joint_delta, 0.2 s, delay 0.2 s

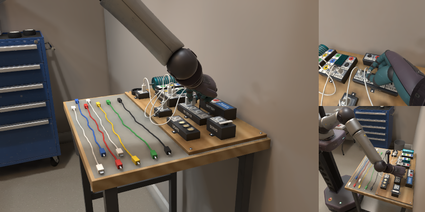R joints 19 69 -1 67 -98 -45 110, 716 -52 888, 2 63 -78, 100 0 3, 2, tips 15 35 124, 16 59 126, 7 45 63, -10 43 56, -22 42 51. Torso joints 751. Base. Camera 265 -842 1190, 36 87 -34, 92 -39 -2

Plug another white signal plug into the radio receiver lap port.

R504507504498507500487498t502512496i502488496m500500500r500500500l500500500 B500500500
